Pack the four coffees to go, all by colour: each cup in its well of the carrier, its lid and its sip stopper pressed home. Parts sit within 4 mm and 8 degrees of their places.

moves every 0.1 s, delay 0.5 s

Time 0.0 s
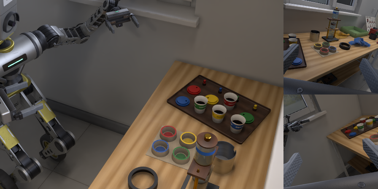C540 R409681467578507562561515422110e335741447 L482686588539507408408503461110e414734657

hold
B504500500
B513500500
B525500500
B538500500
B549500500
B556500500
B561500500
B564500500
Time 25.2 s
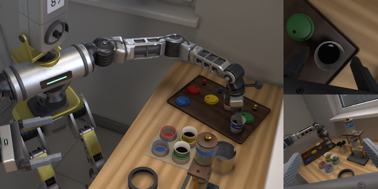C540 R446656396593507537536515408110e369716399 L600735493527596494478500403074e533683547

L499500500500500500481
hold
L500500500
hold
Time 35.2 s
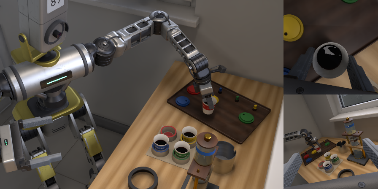C540 R446656396593507537536515408110e369716399 L570732512533594501504500400058e518671574

L454497474
L456498475500499501500
L459498477500499501500
L467498481
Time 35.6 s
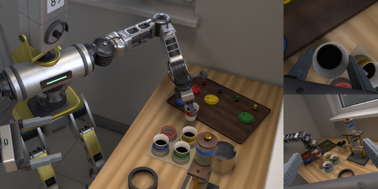C540 R446656396593507537536515408110e369716399 L550731501532595502506500400058e521672572

L476498486500499500500
L487499493
hold
hold
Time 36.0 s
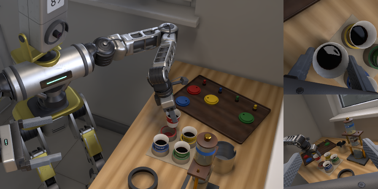C540 R446656396593507537536515408110e369716399 L531730490532595502507500400058e528678561

hold
hold
hold
hold
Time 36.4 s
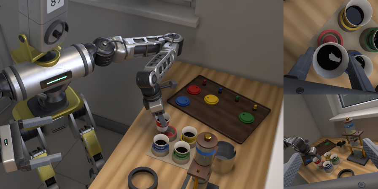C540 R446656396593507537536515408110e369716399 L522729485532595502508500400058e532683550

L511504500
L520509501
L517517502
L509523501
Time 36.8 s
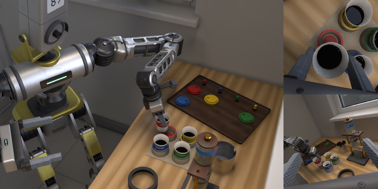C540 R446656396593507537536515408110e369716399 L522729485532595502508500400058e532683550

L504523500
L501519499
L499511500
hold
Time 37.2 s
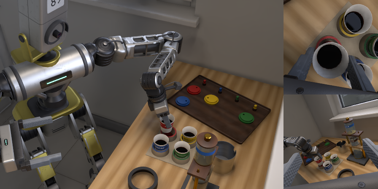C540 R446656396593507537536515408110e369716399 L527732485532595503508500400058e531683552

hold
L500500500
L500500500500500500516
hold
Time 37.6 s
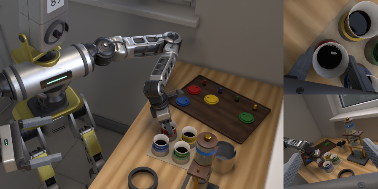C540 R446656396593507537536515408110e369716399 L529741485532595503508500400058e531684553

hold
hold
L500498500
L500489500
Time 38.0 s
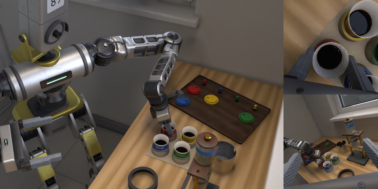C540 R446656396593507537536515408110e369716399 L529741485532595502508500400060e531684553

L502479500
L511478503500501500500
L523484506500502500497
L536491510500502500500
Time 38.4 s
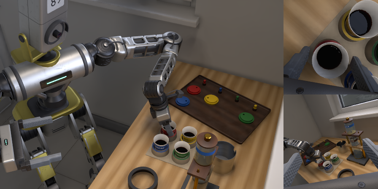C540 R446656396593507537536515408110e369716399 L529741485532595502508500400074e531684553

L546496512500502499495
L550499514500503499500
L550501514500503499496
L550503514500503499500
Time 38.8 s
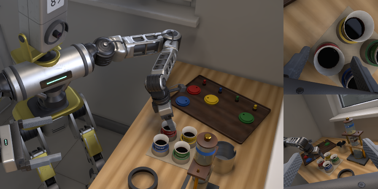C540 R446656396593507537536515408110e369716399 L532733486532595502507500400074e530682555

L550505514500503499500
L551505514500503499500
L551505514500503499500
L550506514500503499500
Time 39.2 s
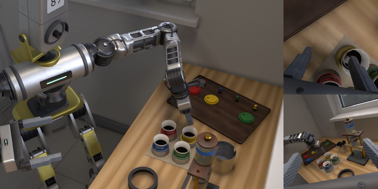C540 R446656396593507537536515408110e369716399 L551732492533594501503500400062e527678562

L549507513500503499500
L549507513500503499500
L550507513500503499500
L550507513500503498500e510509479
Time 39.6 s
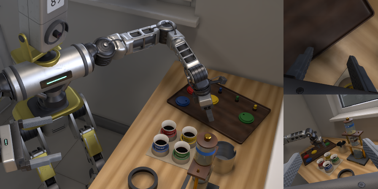C540 R446656396593507537536515408110e369716399 L573734498533594500499500400062e526677564

L548508512500503498500e510507475
L540506509500503499500
L529505506
L516502503500501499500
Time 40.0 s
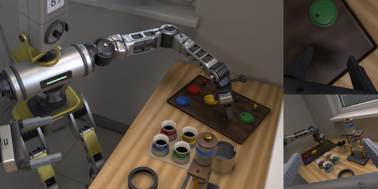C540 R446656396593507537536515408110e369716399 L595736504534594498495500400062e528679560

hold
L500500499
hold
hold
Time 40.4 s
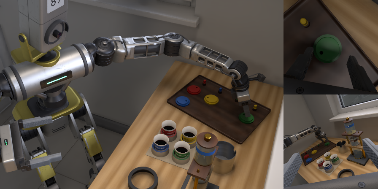C540 R446656396593507537536515408110e369716399 L613739510535594497491500400062e532683550

hold
L500512500
L500524500
L500526500
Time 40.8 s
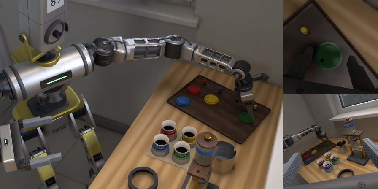C540 R446656396593507537536515408110e369716399 L616740510535593496490500400062e533684546

L500520501
L499511500
hold
L500501500
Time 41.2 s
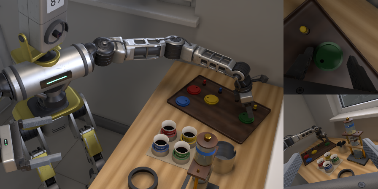C540 R446656396593507537536515408110e369716399 L616743510535593496490500400062e533685546

L500501500500500500487
hold
hold
hold
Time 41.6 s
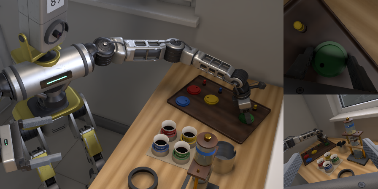C540 R446656396593507537536515408110e369716399 L616750510536593496490500400062e533687545

L500501500500500500495
hold
hold
L500492500
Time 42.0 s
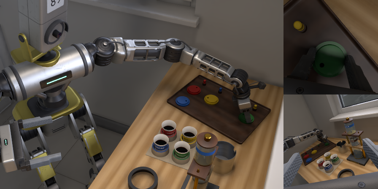C540 R446656396593507537536515408110e369716399 L616750510536593496490500400052e533687545

L498481499
L490473494500502500500
L480471488500505500500
L468476480500508501500
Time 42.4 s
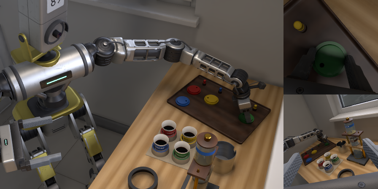C540 R446656396593507537536515408110e369716399 L616750510536593496490500400052e533687545

L459481475500509501500
L455486472500510500500
L454490472499510500500
L453492471499510501500
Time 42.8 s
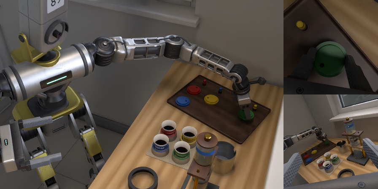C540 R446656396593507537536515408110e369716399 L613742508536593496488500401052e533685548

L452494471500511501500
L452495471500511501500
L453496471500511501500
L453496471500511501500
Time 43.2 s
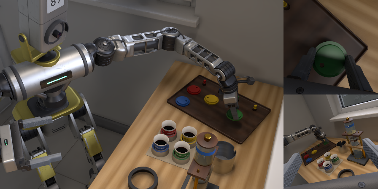C540 R446656396593507537536515408110e369716399 L595734497535593491474500403052e530680557

L453497471500510501500
L453498471500510500500
L452498471500511500500
L452498471500511500500e508505480
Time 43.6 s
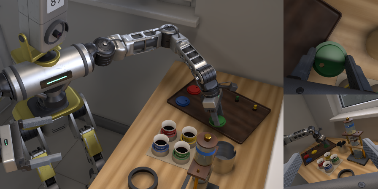C540 R446656396593507537536515408110e369716399 L575731485533593485460500408052e528679560

L454498472500510501500
L462499477500509501500
L472500483500507501500
L485500491
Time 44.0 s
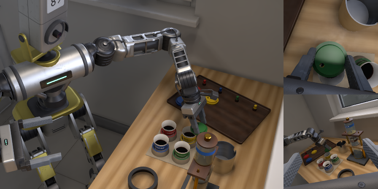C540 R446656396593507537536515408110e369716399 L555730473530593481446500416052e530681556

L495500497
hold
hold
hold
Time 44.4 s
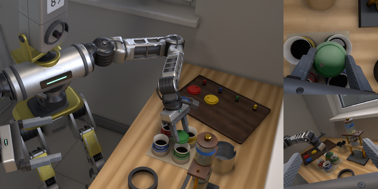C540 R446656396593507537536515408110e369716399 L537729462527594477434500424052e533683547

L507503494
L513505489
L513510489
L510513491
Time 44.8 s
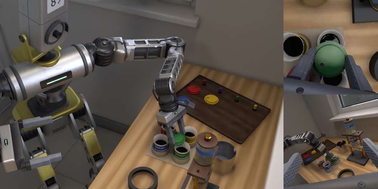C540 R446656396593507537536515408110e369716399 L534729460526594476433500426052e534684544

L506514495
L502513499
L499514501501500500500
L499515503502500501500
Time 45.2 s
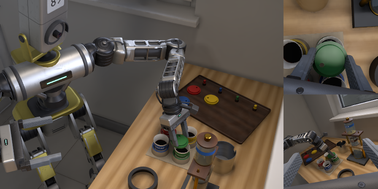C540 R446656396593507537536515408110e369716399 L538731457526594476433500426052e534685542

L499520504503500503500
L498524505504500504500
L498525505
L498524504
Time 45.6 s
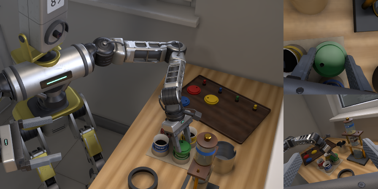C540 R446656396593507537536515408110e369716399 L540736456526593476433500426052e534687540

L499518503503500502500
L499512502502500501500
L500507501501500501500
L500503501500500500500
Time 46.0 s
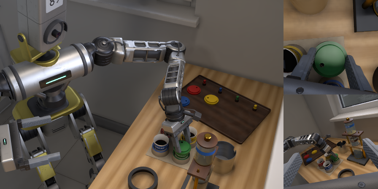C540 R445656396593507537536514408110e369716399 L540736456526594476433500425052e534688540

L500502500
L500502500
hold
hold
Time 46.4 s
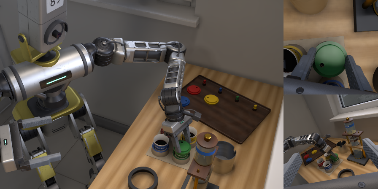C540 R445656396593507537536514408110e369716399 L540736456526594476433500425052e534688540

L500502501500500500510
L500502501500500500509
hold
hold
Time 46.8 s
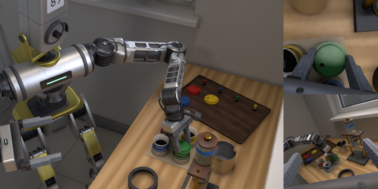C540 R446656396593507537536515408110e369716399 L540736456526593476433500425052e534688540

L500498500
L500491500
L503486505500499500500
L508485515500496500500
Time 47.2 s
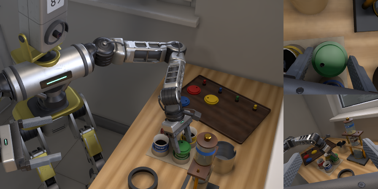C540 R446656396593507537536515408110e369716399 L540736456527593476433500425062e534688540

L515489529500492500500
L521494540500488500500
L524499547500486501500
L525502549500486501500
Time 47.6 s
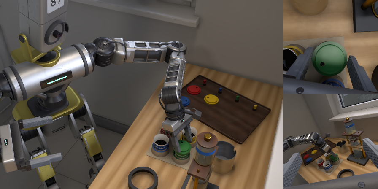C540 R446656396593507537536515408110e369716399 L540734456526594476433500425061e534687540

L525505549500486500500
L525506549500486500500
L525506549500486501500
L525506549501485501500
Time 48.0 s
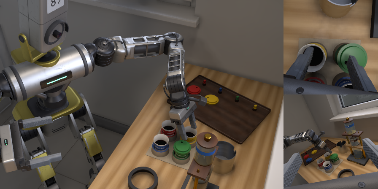C540 R446656396593507537536515408110e369716399 L547730469529593480444500417061e532683550

L524507548501485500500e482488522
L524508548501486500500e483491519
L525508549500486500500e484492516
L525508549500486500500
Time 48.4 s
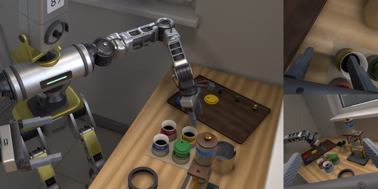C540 R446656396593507537536515408110e369716399 L558732491532594486463499407061e524675567

L524508548500486500500
L524508547500486500500
L522508543501487500500
L517507535501490500500
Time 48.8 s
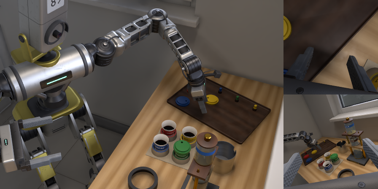C540 R446656396593507537536515408110e369716399 L568735512534594494484500401061e516669576

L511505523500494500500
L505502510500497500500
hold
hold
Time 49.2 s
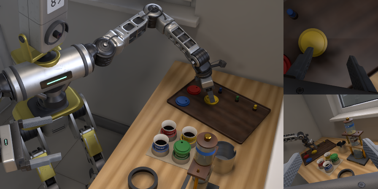C540 R446656396593507537536515408110e369716398 L579738533534594501505499400061e511666581

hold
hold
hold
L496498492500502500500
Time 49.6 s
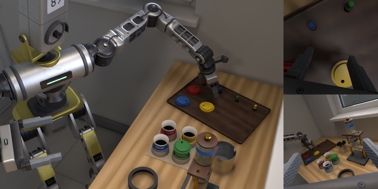C540 R446656396593507537536515408110e369716398 L583740541533594504513500401061e511665581

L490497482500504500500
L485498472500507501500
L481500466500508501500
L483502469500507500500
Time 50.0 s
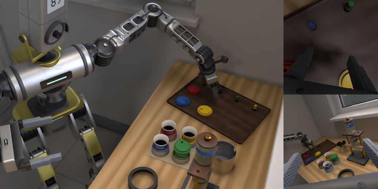C540 R446656396593507537536515408110e369716398 L583740541533594504513500401061e511665581

L487502476500506500500
L493501487
hold
hold
